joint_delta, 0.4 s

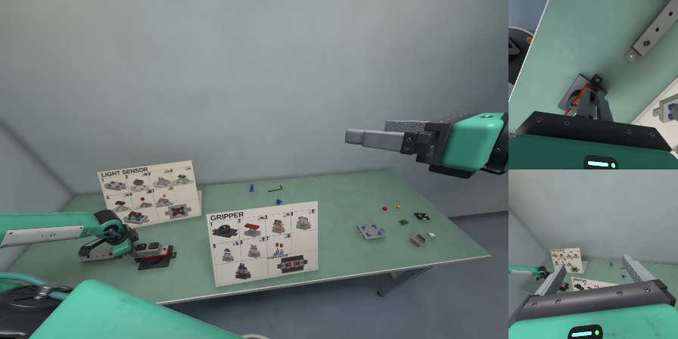R joints 69 38 -21 142 -108 86 45, 436 -102 1507, 64 70 -32, 71 -69 -11, 110. L joints 25 96 -72 110 -105 43 159, 313 577 936, 1 0 -100, 67 74 1, 13. Torso joints 835. Base. Head 15 40. Camera 136 24 1637, 74 20 -64, 26 -96 0

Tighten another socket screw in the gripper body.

L492497511494508502246487 B500500500
